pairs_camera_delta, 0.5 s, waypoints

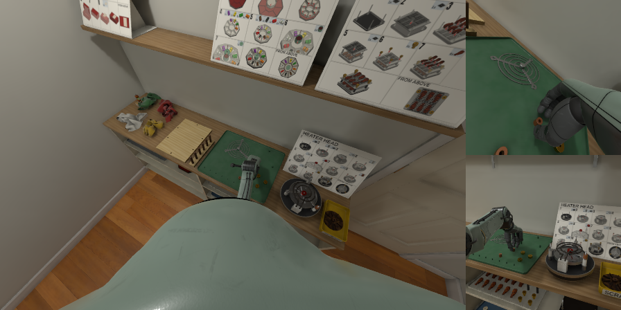R 114 92 1036, 0 56 83, 39 -76 52, 27, tips 19 33 148, 30 79 150, 8 79 150, -13 48 80. Base. Camera 1807, 0 -56 -83

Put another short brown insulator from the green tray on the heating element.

position x=+0 y=+7 z=+10 rotation rx=+0.1 ry=+0.5 rz=+0.5 grip=-7 thumb thumb_x=+0 thumb_y=+5 thumb_z=+0 index index_x=+0 index_y=-4 index_z=+0 middle middle_x=+0 middle_y=-5 middle_z=+0 ring ring_x=+0 ring_y=+0 ring_z=+0 | base forward=+0 left=+0 turn_left=+0.0
